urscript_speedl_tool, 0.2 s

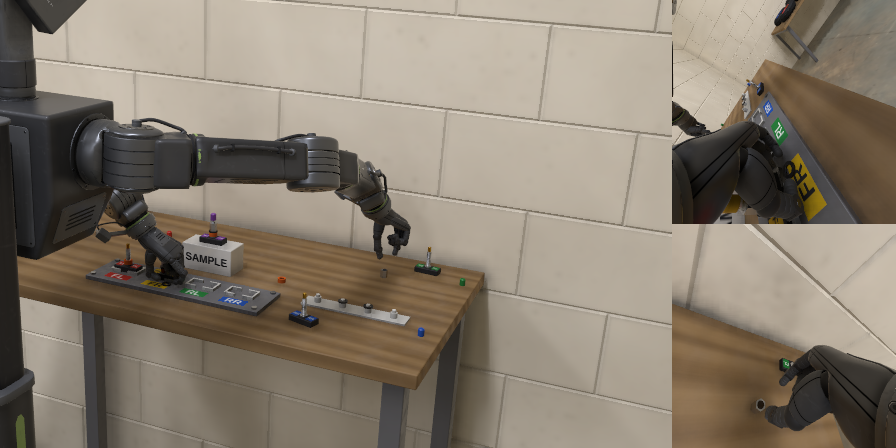R 150 648 1781, 0 100 0, 80 0 59, 17, tips 13 18 105, 13 60 105, 5 37 62, -8 33 56, -18 33 50. L -310 694 1652, 7 98 18, -93 0 37, 19, tips 14 -18 91, 14 -61 91, 5 -36 62, -8 -34 55, -18 -33 50. Base. Camera 1567, 2 31 95, 100 -5 0

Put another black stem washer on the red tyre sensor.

speedl(in_tool([0.000, 0.000, 0.000, 0.00, 0.00, 0.00]), a=5) # right
rq_move(200) # right
set_thumb([0.000, 0.000, 0.000]) # right
set_index([0.000, 0.000, 0.000]) # right
set_middle([0.000, 0.000, 0.000]) # right
set_ring([0.000, 0.000, 0.000]) # right
set_little([0.000, 0.000, 0.000]) # right
speedl(in_tool([0.000, 0.000, -0.005, 0.00, 0.00, 0.00]), a=5) # left
rq_move(196) # left
set_thumb([0.000, 0.000, 0.000]) # left
set_index([0.000, 0.000, 0.000]) # left
set_middle([0.000, 0.000, 0.000]) # left
set_ring([0.000, 0.000, 0.000]) # left
set_little([0.000, 0.000, 0.000]) # left
set_base([0.000, 0.000, 0.00])
